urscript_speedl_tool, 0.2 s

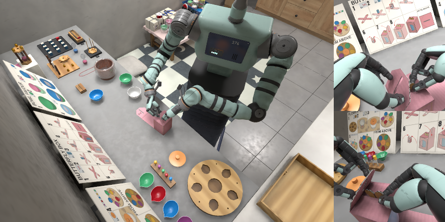R -24 888 623, 69 54 -48, -63 11 -77, 0, tips 14 33 104, 14 44 104, 6 37 53. L 8 853 597, -35 89 30, 66 0 76, 20, tips 12 -17 104, 13 -62 106, 5 -37 62. Base. Camera 992, 1 81 59, 100 -2 0

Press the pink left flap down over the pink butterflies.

speedl(in_tool([0.000, 0.000, 0.000, 0.00, 0.00, 0.00]), a=5) # right
rq_move(255) # right
set_thumb([0.000, 0.000, 0.000]) # right
set_index([0.000, 0.000, 0.000]) # right
set_middle([0.000, 0.000, 0.000]) # right
speedl(in_tool([0.010, -0.004, 0.021, 0.00, 0.00, 0.00]), a=5) # left
rq_move(196) # left
set_thumb([0.000, 0.000, 0.000]) # left
set_index([0.000, 0.000, 0.000]) # left
set_middle([0.000, 0.000, 0.000]) # left
set_base([0.000, 0.000, 0.00])
